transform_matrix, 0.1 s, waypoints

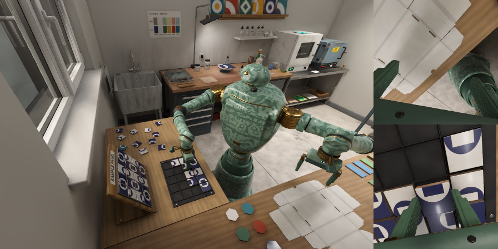R 541 -147 41, 0 0 -100, -51 -86 0, 49. L 346 425 229, 0 0 -100, 0 -100 0, 110. Base. Camera 1080 282 847, -63 -51 -59, -64 77 2
right matrix: 0.862 -0.506 -0.005 0.541 -0.506 -0.863 0.002 -0.147 -0.005 0.001 -1.000 0.041; gripper: 0.049
left matrix: 1.000 -0.004 -0.003 0.346 -0.004 -1.000 0.003 0.425 -0.003 -0.003 -1.000 0.229; gripper: 0.110
base: 0.000 0.000 0.000

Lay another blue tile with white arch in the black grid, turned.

right matrix: 0.863 -0.506 -0.005 0.542 -0.506 -0.863 0.001 -0.146 -0.005 0.001 -1.000 0.029; gripper: 0.039
left matrix: 1.000 0.000 0.000 0.346 0.000 -1.000 0.000 0.425 0.000 0.000 -1.000 0.230
base: 0.000 0.001 0.001
